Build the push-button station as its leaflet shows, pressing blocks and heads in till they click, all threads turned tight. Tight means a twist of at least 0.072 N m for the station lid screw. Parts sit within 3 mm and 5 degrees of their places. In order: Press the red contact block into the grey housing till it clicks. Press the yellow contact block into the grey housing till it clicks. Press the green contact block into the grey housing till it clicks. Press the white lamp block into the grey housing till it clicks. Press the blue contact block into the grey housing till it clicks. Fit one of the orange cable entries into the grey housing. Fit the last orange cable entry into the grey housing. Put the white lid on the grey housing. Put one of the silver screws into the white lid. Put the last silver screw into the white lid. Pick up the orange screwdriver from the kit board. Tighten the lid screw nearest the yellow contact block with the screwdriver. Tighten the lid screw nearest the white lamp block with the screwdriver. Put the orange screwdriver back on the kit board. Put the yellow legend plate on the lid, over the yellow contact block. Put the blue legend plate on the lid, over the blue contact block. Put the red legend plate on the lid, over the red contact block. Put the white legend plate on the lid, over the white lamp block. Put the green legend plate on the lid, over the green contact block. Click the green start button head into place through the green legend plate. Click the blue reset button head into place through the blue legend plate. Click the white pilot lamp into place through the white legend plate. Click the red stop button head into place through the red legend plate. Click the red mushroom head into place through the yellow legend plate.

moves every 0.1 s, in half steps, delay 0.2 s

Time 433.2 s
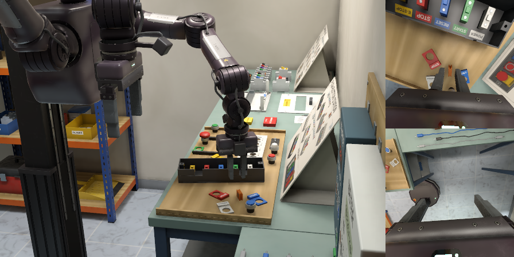C521 R459585469500600500476500403110e389507501 L521667568500600500599500517023e496570632

L501512496
hold
hold
hold
hold
L499514504500498500500
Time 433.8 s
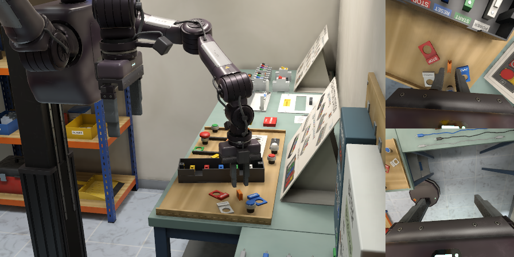C521 R459585469500600500476500403110e389507501 L522670566500600499598500518023e494572629

L496530505502494501500
L494534505
L497530503
L498518501
hold
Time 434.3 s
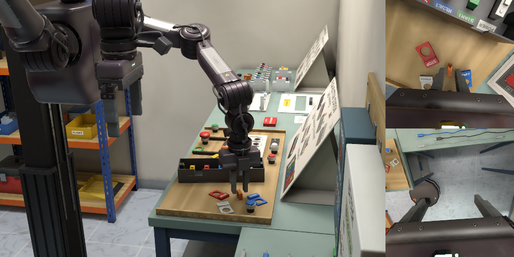C521 R459585469500600500476500403110e390507501 L522677566500600501598500520023e492577627

hold
L498498506500500500476
L499498504
hold
hold
hold
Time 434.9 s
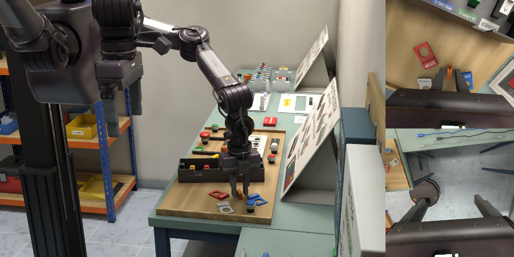C521 R459585469500600500476500403110e389507501 L522678566500600500598500520023e492577626

hold
hold
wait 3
L496498505
hold
hold
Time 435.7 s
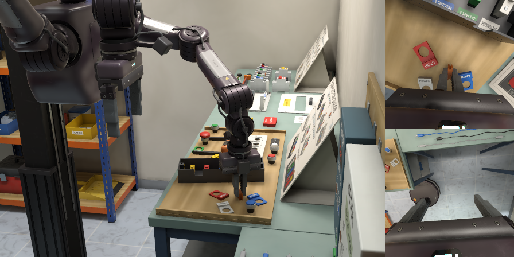C521 R459585469500600500476500403110e389507501 L522678566500600500598500520008e492577627

hold
L497480503
L497466503
L500464508498506499500
L500468515500514500500
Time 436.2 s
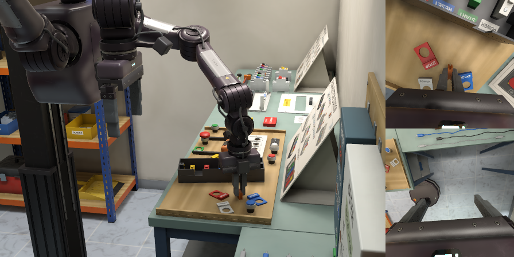C521 R459585469500600500476500403110e389507501 L521675566500600500598500520008e493575628

L501474519500530500500
L500480521500546500500e507472510
L502480528500560500500
L505478533500568500500
L504478537500570500500
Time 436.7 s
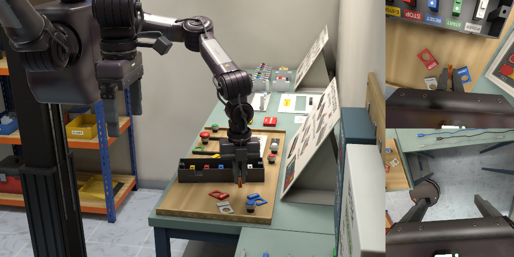C521 R459585469500600500476500403110e389507501 L522668571500600500599500485008e496567634

L506480537500572500500
L506480537500572500500
L505482535500572500500e503462518
L506482537500572500500
L506482537500572500500
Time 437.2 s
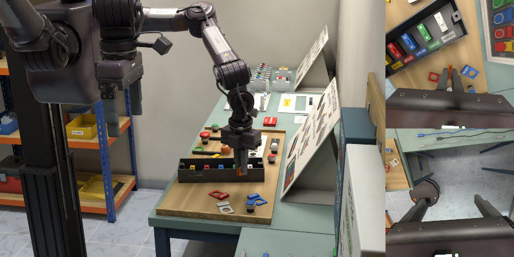C521 R459585469500600500476500403110e389507501 L524663579500600500572500431008e499558641

L504482537500570500500
L505484535500566500500
L504490528500558500500e502494515
L503496520500546500500e502500509
L500502515500530500500
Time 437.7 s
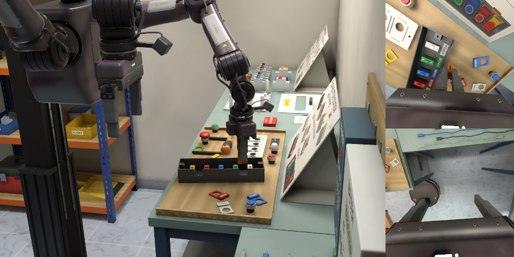C521 R459585469500600500476500403110e389507501 L526659588500600500515500401008e499550648

L499506510500516500500
L498518508500506500500e503522497
L498524506e505532504
L501516504e504526501
L499504504500500500500
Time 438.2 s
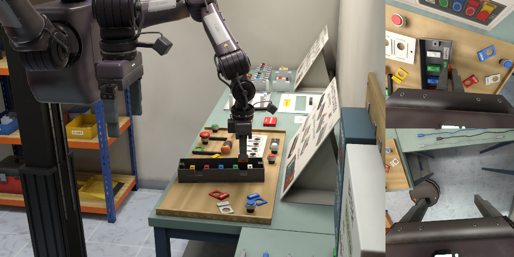C521 R459585469500600500476500403110e390507501 L526662591500600500494500400008e500553649

hold
hold
hold
L499498502
L500502500
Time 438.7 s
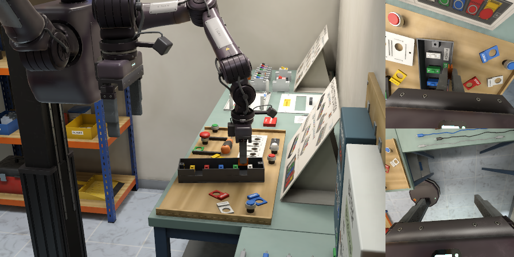C521 R459585469500600500476500403110e389507501 L526663591500600500494500400008e500554650

L500508500
L498514499
L500514500498502499500
L499510502
hold
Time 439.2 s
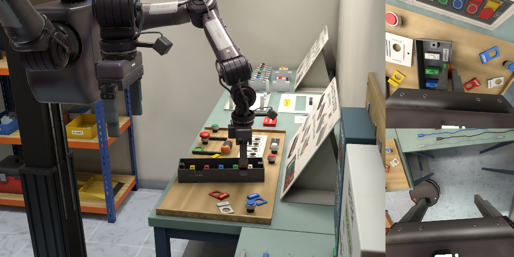C521 R459585469500600500476500403110e389507501 L527665590500600500494500400008e500556648

hold
hold
L497500503
L497496503
L496496505500498500500
hold
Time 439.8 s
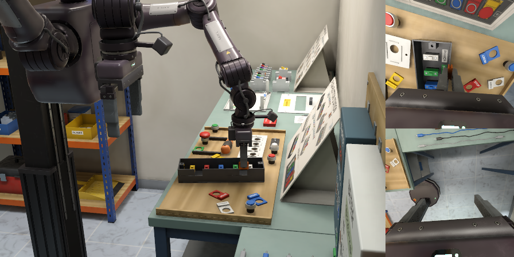C521 R460585469500600500476500403110e390507501 L527666590500600500493500400008e500556649

L496498505
L497500503
L499502504
L498504501
hold
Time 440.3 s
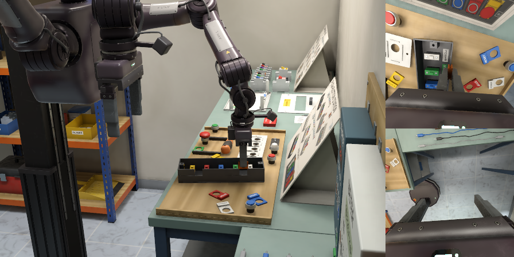C521 R459585469500600500476500403110e389507501 L527666590500600500494500400008e500556649

hold
L499500504
hold
L499500504
L498510501
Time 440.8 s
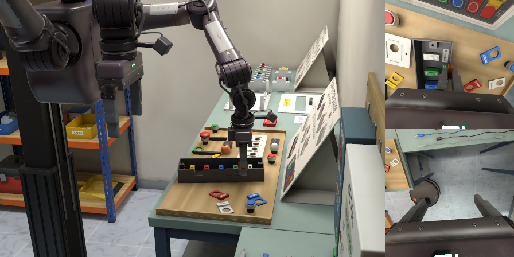C521 R459585469500600500476500403110e390507501 L527666590500600500494500400008e500556649

L497520503
L499524502
L499522502
L498514501500500500500
hold
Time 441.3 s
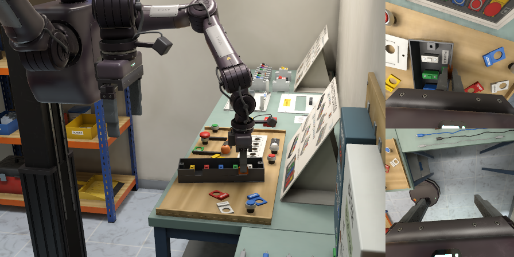C521 R459585469500600500476500403110e389507501 L527671590500600500494500400008e500560648

hold
hold
L497506503500500500510
L497506503500500500508
hold
hold
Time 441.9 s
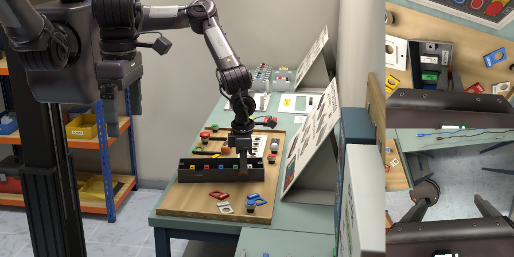C521 R459585469500600500476500403110e390507501 L527671590500600500494500400008e500560647

L499496502
L498480501
L498464506500500500507
L501460519500496500500
L503466540500492500500
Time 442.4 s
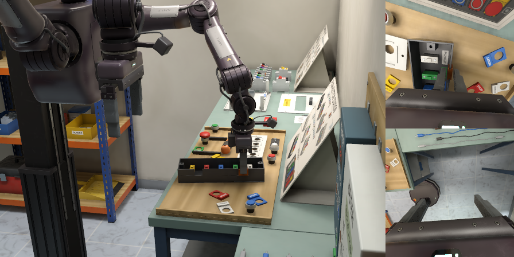C521 R459585469500600500476500403110e389507501 L527669590500600500494500400016e500558648

L507482571500486500500
L509496598500482500500e501488577
L512502618499478502500e495490588
L514502625498474501500e489510603
L513502629500474500500
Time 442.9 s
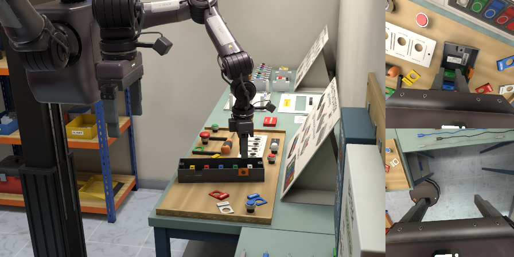C521 R460585469500600500476500403110e389507501 L529665611500600500509500400023e500553667

L513504629500476500500e474518599
L513504627500476500500e467520593
L511502628502474501500
L513502629502474501500e459516578
L515502629500474500500
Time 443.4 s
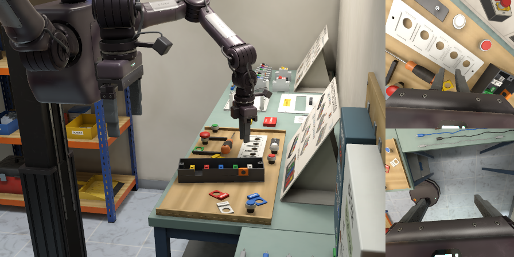C521 R459585469500600500476500403110e390507501 L534665650500600500535500406023e492557695

L513504629500474500500
L514502625500476500500
L510502615500478500500
L511502601501480498500
L508504575502484499500
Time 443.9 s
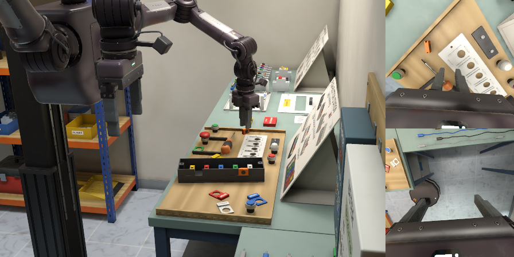C521 R459585470500600500476500403110e390508501 L538666681500600499554499416023e480560712

L504506551502488501500
L502512530
L501516513
L497510503
hold
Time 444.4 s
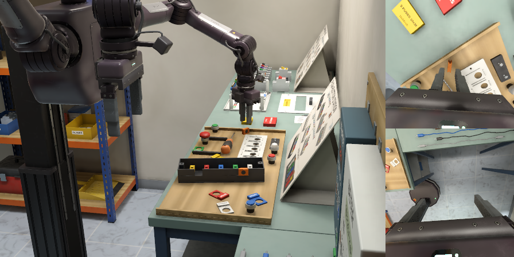C521 R460585470500600500476500403110e390508501 L539670694500600500562500421023e478562714

L498498499
hold
L498500499
L499512498
L497524495
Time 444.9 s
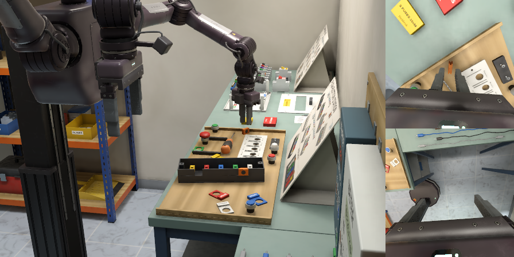C521 R459585470500600500476500403110e390508501 L539670694500600500561500421023e478562714

L497530497
L498528499
L498516501
L498504499
hold
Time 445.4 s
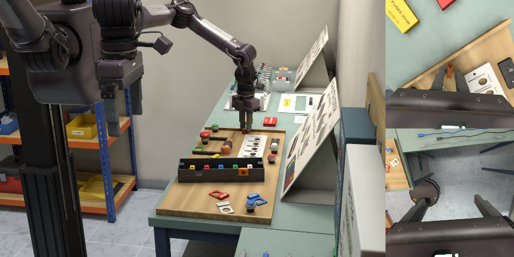C521 R460585470500600500476500403110e390508501 L540677693500600500561500421023e480565712

L496498499500500500476
hold
hold
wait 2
L498498501
hold
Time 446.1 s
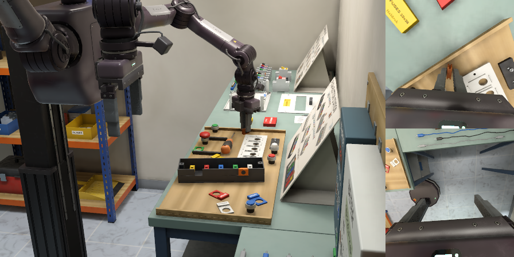C521 R460585470500600500476500403110e390508501 L539677693500600500561500421008e480565712

hold
hold
hold
L498498499
L499498498
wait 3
L496482499
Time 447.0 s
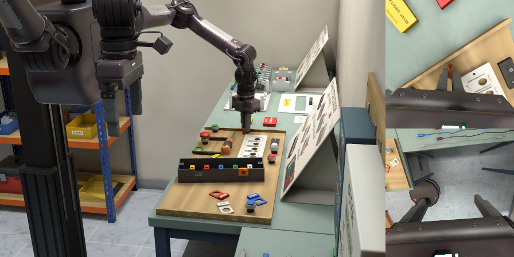C521 R459585470500600500476500403110e390508501 L539677693500600500561500421008e480565712

L495466496
L490458483501504498500
L483458466500508500500
L470464439500512500500
L458474413500518500500
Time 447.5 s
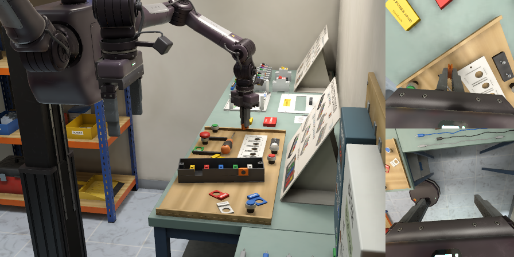C521 R459585470500600500476500403110e390508501 L537668687500600500558500419008e477562714

L451482396500522500500
L447484387500522500500
L446486385499522502500
L445488386499524502500
L445488386498524499500e542492450
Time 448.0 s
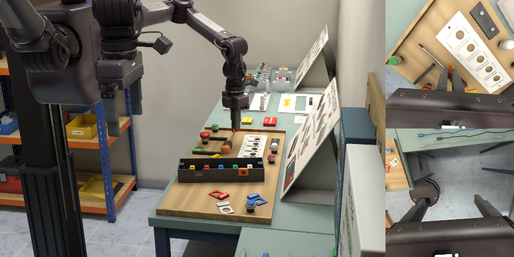C521 R459585470500600500476500403110e390508501 L523663658500600500540500408008e481561711

L443486386498522499500
L445486386500522500500
L445488386500524500500
L445488386499524502500e545498409
L445488386499524502500e540498403
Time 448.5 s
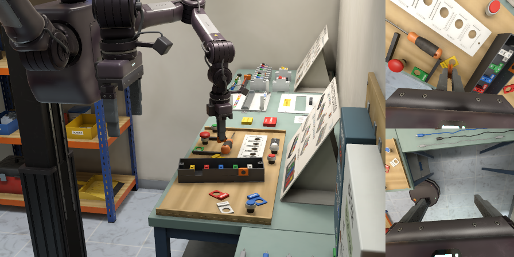C521 R459585469500600500476500403110e390507501 L508660626500600500519500402008e493560694

L447486387498522499500e532498395
L447488393498522499500
L455488410498520499500
L464492429500514500500
L476500454500510500500
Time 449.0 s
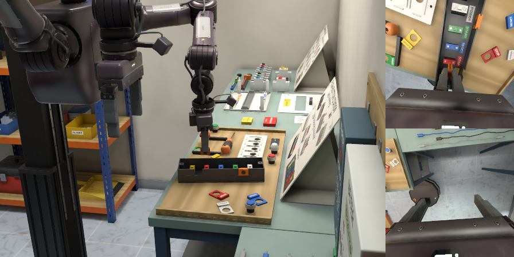C521 R459585469500600500476500403110e390507501 L496657599500600500500500400008e501560667

L486510475
L492522491498502499500
L496528499
L499518502
hold
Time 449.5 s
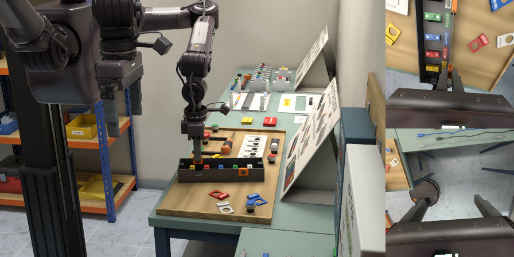C521 R459585470500600500476500403110e390507501 L492662592500600500495500400008e501563659

hold
hold
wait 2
L499498504
L501498504
hold
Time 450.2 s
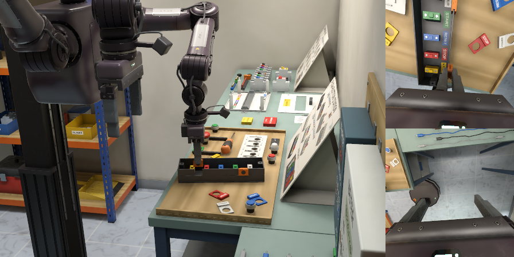C521 R459585469500600500476500403110e390507501 L492662591500600500495500400008e501563659

hold
hold
L496506505499502502500
L496512507
L496514507
L498514506
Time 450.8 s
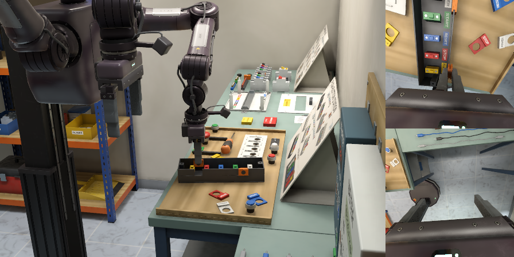C521 R459585469500600500476500403110e390507501 L492663592500600500494500400008e501564659

hold
L498502501
hold
hold
L498500501
L498496501
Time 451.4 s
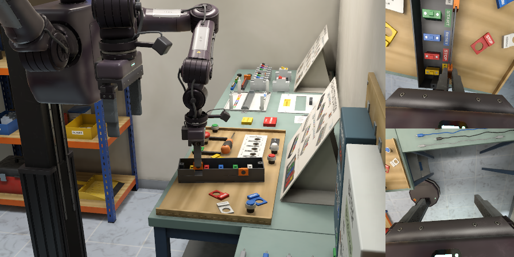C521 R459585469500600500476500403110e390507501 L492665593500600500494500400008e501565659

L498496501500500500500
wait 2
L499500502
L499502502
L499504502
hold
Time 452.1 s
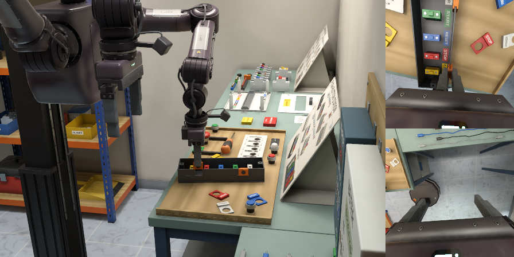C521 R459585469500600500476500403110e390507501 L492665592500600500494500400008e501565659

hold
L497500503
L497496503
hold
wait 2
L497500503
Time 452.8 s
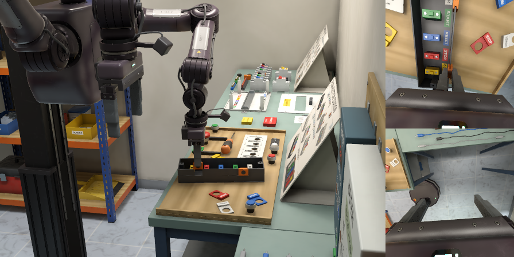C521 R459585469500600500476500403110e390507501 L492665592499600500494500400008e501565659

L497502503
L498504501
hold
L499502502
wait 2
L499500502
L499496502
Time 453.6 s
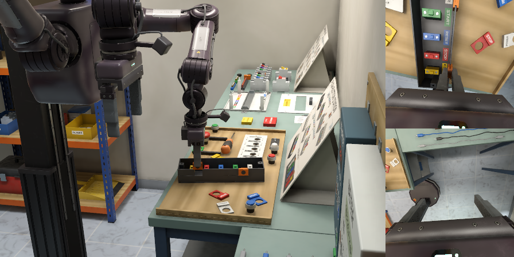C521 R459585469500600500476500403110e390507501 L492665592499600500494500400008e501565659

L501496502
L501496502
L501498502
L499500502
L497504503
L497504503
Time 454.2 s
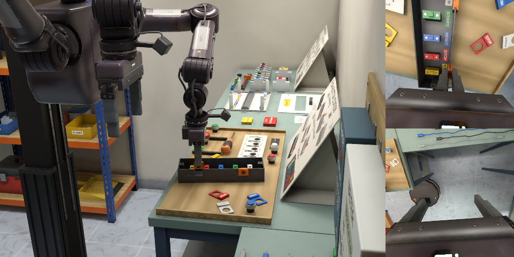C521 R459585469500600500476500403110e390507501 L492665592499600500494500400008e501565659

L499502502
hold
hold
L498510501
L498522501
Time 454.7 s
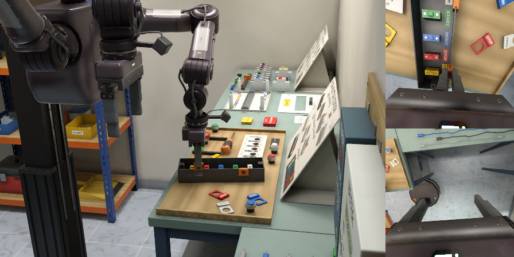C521 R459585469500600500476500403110e390507501 L492665592499600500494500400008e501565659

L499526504
L499522504
L498514501
hold
hold
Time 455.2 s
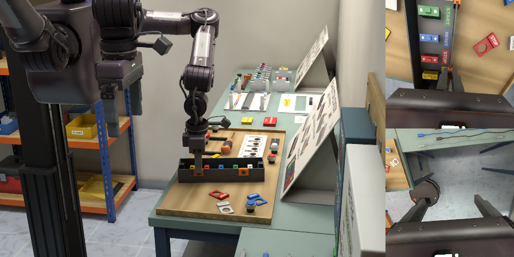C521 R459585469500600500476500403110e390507501 L492670592500600500494500400008e501568658

L498504501500500500500
L498504501500500500510
L498504501500500500508
hold
hold
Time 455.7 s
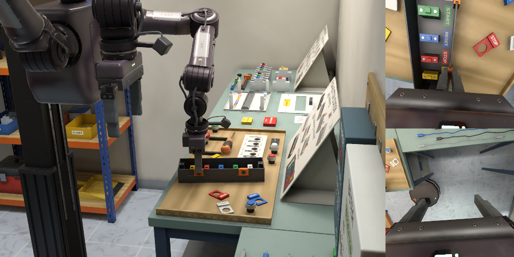C521 R459585469500600500476500403110e390507501 L492670592499600500494500400008e501568658

hold
hold
L499496504
L499482504e501486498
L501468504500500500540e501474502
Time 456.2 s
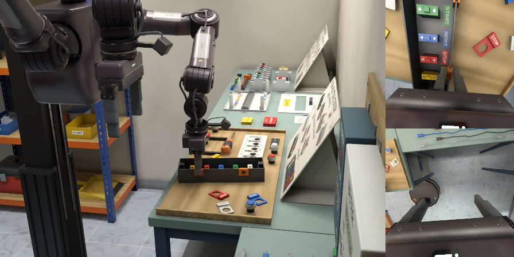C521 R459585469500600500476500403110e390507501 L492671592499600500494500400016e501568658

L508466515500510500540e501472511
L519472528500522500540e500478527
L536484548500540500540e499478541
L552496567500556500540e496476551
L563500578498564499540e492472558
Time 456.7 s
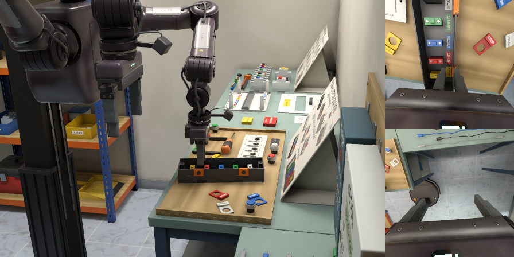C521 R459585469500600500476500403110e390507501 L497664598500600501477501403032e501562664

L565502585500570500540
L565502585500572500537
L567500584500574500500
L567500584500574500500e486490548
L569502586500572500500e485500546
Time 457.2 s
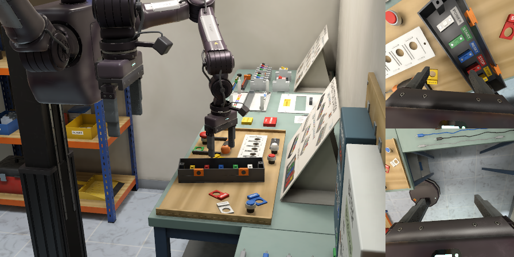C521 R459585469500600500476500403110e390508501 L517665623500600500418500443098e498554680

L566504588500572500500e486510542
L565502585500572500500e488520534
L561504578500566500500e490516526
L552506567501558498500e492520521
L536504548501544498500e497514510
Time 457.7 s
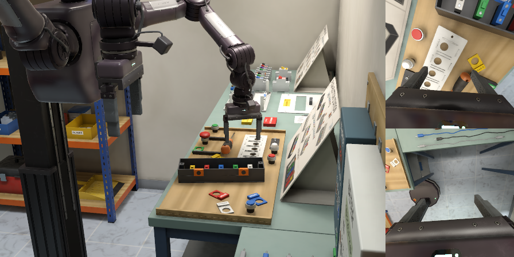C521 R459585470500600500476500403110e390507501 L534666643499600500400499499098e494557692

L522506531500530500500
L512512516500516500500
L504516509
L501510504
hold
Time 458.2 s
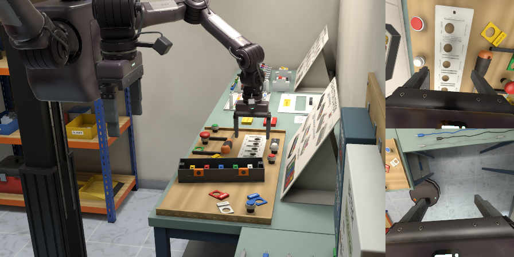C521 R459585470500600500476500403110e389507500 L541669651500600500403500523098e493559693

hold
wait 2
L498498499
L496498499
hold
hold
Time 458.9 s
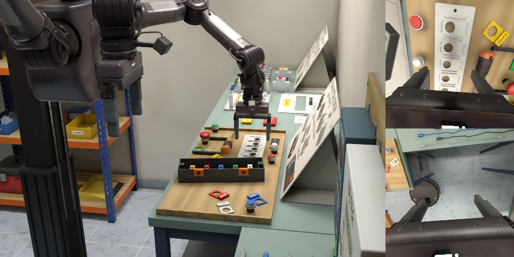C521 R459585470500600500476500403110e389507500 L541669651500600500403500523098e493559693

hold
L498510499
L498522499
L498530501500502500500
L498536501
